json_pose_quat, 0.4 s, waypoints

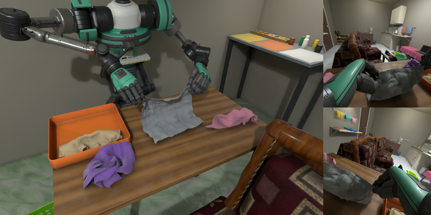R 550 -114 151, 22 37 -90, 97 0 24, 0, tips 14 40 125, 22 51 126, 3 50 126, -12 47 122, -27 49 109. L 547 107 136, 16 -70 -69, -97 0 -23, 0, tips 16 -43 121, 21 -56 124, 4 -58 124, -12 -55 122, -28 -56 109. Base. Camera 1140 -333 541, -73 38 -56, 46 89 1
{"right": {"position": [0.550, -0.114, 0.151], "rotation": [0.050, -0.674, -0.704, -0.218], "gripper": 0.000, "thumb": [0.014, 0.040, 0.125], "index": [0.022, 0.051, 0.126], "middle": [0.003, 0.050, 0.126], "ring": [-0.012, 0.047, 0.122], "little": [-0.027, 0.049, 0.109]}, "left": {"position": [0.547, 0.107, 0.136], "rotation": [0.193, 0.619, -0.681, 0.341], "gripper": 0.000, "thumb": [0.016, -0.043, 0.121], "index": [0.021, -0.056, 0.124], "middle": [0.004, -0.058, 0.124], "ring": [-0.012, -0.055, 0.122], "little": [-0.028, -0.056, 0.109]}, "base": [0.000, 0.000, 0.000]}

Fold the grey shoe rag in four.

{"right": {"position": [0.514, -0.114, 0.126], "rotation": [0.040, -0.673, -0.707, -0.214], "thumb": [0.016, 0.057, 0.120], "index": [0.020, 0.042, 0.122], "middle": [0.004, 0.046, 0.124], "little": [-0.027, 0.050, 0.109]}, "left": {"position": [0.513, 0.106, 0.112], "rotation": [0.181, 0.619, -0.685, 0.338], "thumb": [0.016, -0.045, 0.121], "index": [0.021, -0.054, 0.123], "ring": [-0.013, -0.055, 0.122]}}
